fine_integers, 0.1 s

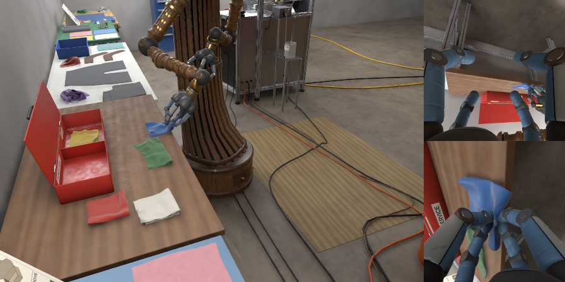R 201 -712 877, -39 -54 -74, 88 0 -47, 4, tips 0 -11 178, 14 3 178, 2 12 178, -12 -3 178. L 56 -262 959, -13 -58 -81, 81 41 -42, 99, tips 0 60 179, 59 0 179, 0 -59 179, -60 0 179. Base. Camera 1195 -1753 1599, -50 70 -51, 83 56 -3
20111,-71175,87673,18767,21817,-11042,366,0,-1149,17783,1360,327,17837,176,1177,17831,-1209,-338,17766,5632,-26196,95900,13583,24851,-8882,9941,0,5977,17888,5925,11,17871,-2,-5924,17877,-5971,-2,17880,0,0,0

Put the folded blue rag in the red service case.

20044,-71209,87779,18786,21842,-10977,0,0,-115,17227,-396,-1,16782,-31,-644,16719,387,40,16825,5629,-26199,95897,13585,24843,-8870,9961,0,6010,17890,5955,11,17872,-1,-5953,17878,-6024,-2,17882,-3,2,-1
